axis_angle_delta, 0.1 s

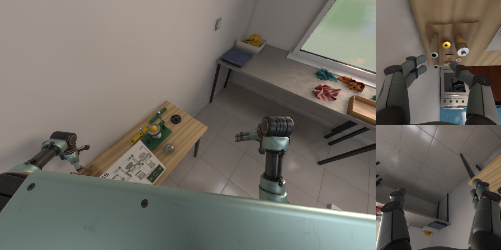R 436 -283 313, 27 -11 -96, 1 99 -11, 126, tips 0 -75 146, 12 74 147, -12 74 147. L 230 673 149, -32 26 -91, -63 -78 0, 46, tips 0 32 146, 12 -31 147, -12 -31 147. Base. Camera 121 10 892, 53 6 -85, 12 -99 0

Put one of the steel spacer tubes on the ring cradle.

right position: 0.0 0.0 0.0; thumb: 0.0 0.0 0.0; index: 0.0 0.0 0.0; middle: 0.0 0.0 0.0
left position: -2.2 2.2 -0.6; rotation: 0.30 0.50 0.81 1.2; gripper: 4.5; thumb: 0.0 0.0 0.0; index: 0.0 0.0 0.0; middle: 0.0 0.0 0.0
base: 0.0 0.0 0.0
